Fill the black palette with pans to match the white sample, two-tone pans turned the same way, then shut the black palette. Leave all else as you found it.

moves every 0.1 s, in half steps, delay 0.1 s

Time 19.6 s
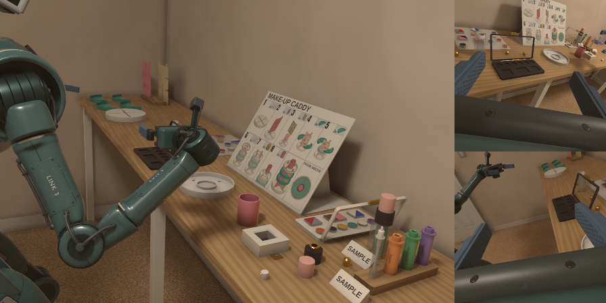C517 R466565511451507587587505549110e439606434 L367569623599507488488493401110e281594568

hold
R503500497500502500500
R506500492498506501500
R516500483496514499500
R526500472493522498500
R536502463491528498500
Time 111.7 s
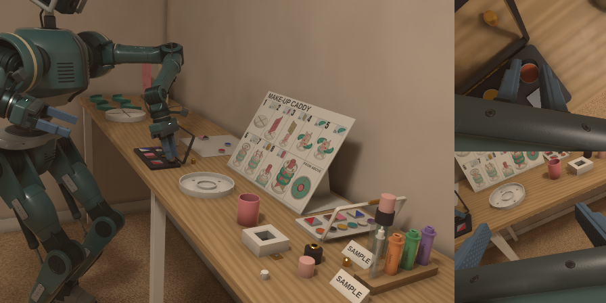C517 R412566503592534520521500402110e321603524 L461616595530595487461499408024e449537672

L502512499
L500510500
L500510500
L500508500
L500504500500500500510
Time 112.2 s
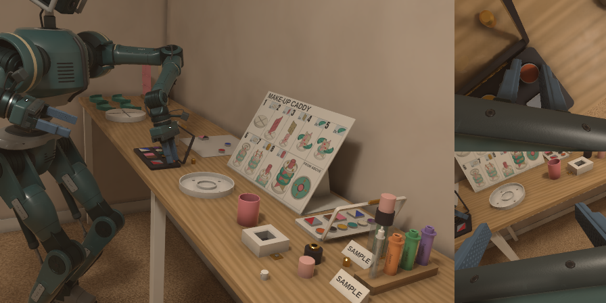C517 R412566503592534520521500402110e321603524 L461619595530594487461499408024e449539672

L502502499500500500506
hold
L500500500
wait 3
L500492500
L498482499
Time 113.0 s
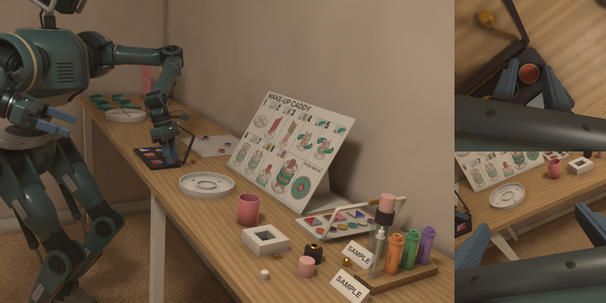C517 R412566503592534520521500402110e321603524 L461619595530594487461499408030e449539672

L491464496500502500500
L482450496500504500469
L480434512501506502500
L483422529501506502500
L489416551501508502500e492444564
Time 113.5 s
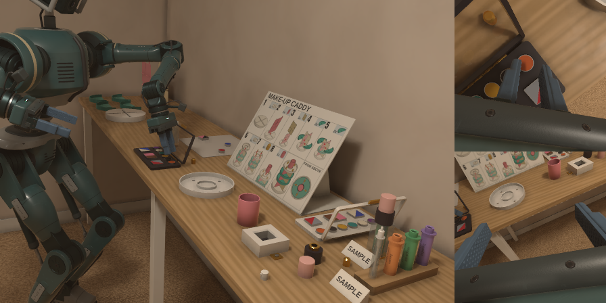C517 R412566503592534520521500402110e321603524 L458606596529595486458499409016e449531677

L495416566501510502500
L506420575501510502500
L515432579502510501500
L534460580502510501500
L549492576502508501500
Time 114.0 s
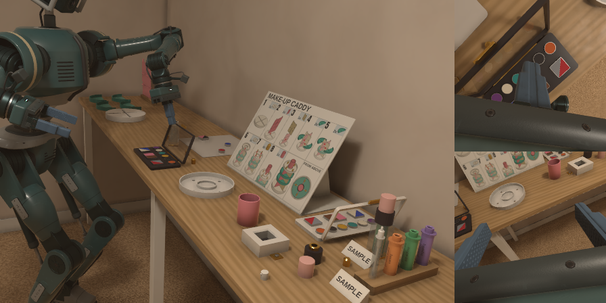C517 R412566503592534520521500402110e321602525 L459587614527595484451500413000e444522699

L554512562501506502500
L546518546501506502500
L533516528
L519512518502502499500
L510506508
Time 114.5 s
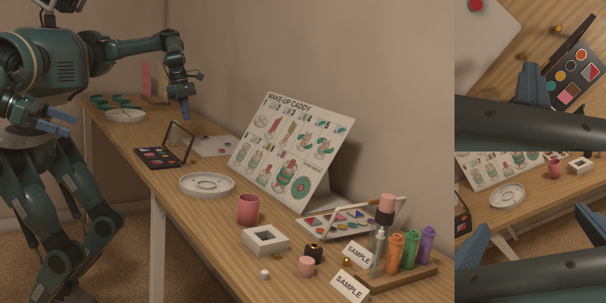C517 R412566503592534520521500402110e321602525 L471589626525595483446499416000e441526709

hold
hold
hold
L501512498e501500498
L503526497e504504493
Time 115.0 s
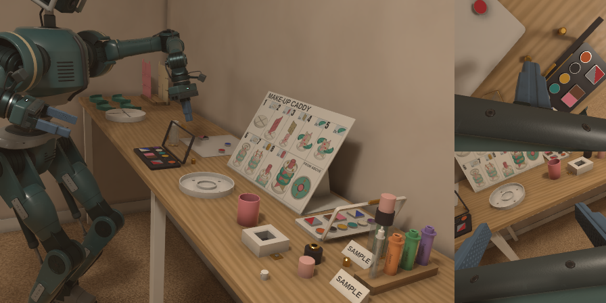C517 R412566503592534520521500402110e321602525 L472590627526595484446500416000e442526709

L505534495
L505536495
L496524493
L485506490
L466490480
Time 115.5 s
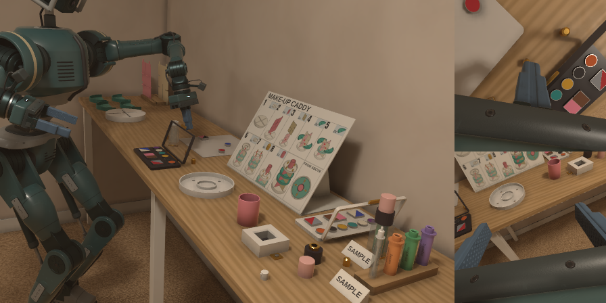C517 R412566503592534520521500402110e320602525 L471597625525595484446500416000e443528707

L453482473
L442482468
L439486467
L439492465
L438500463e510488460
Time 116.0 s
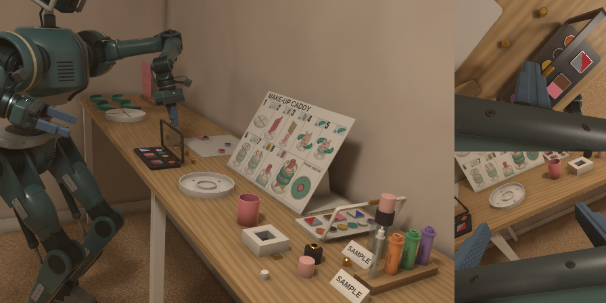C517 R412566503592534520521500402110e320602525 L457593617526595484446500416000e445525700

L440512462e511490456
L444522463
L449532466
L452542469
L459552472
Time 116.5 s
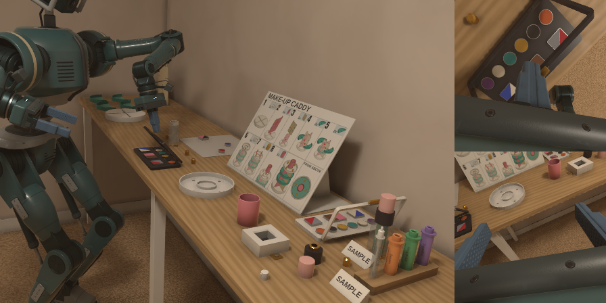C517 R412566503592534520521500402110e321602525 L442600608526595484446500416000e448526687

L465558476
L472558483
L480554489
L488542493
L493526496e500514485
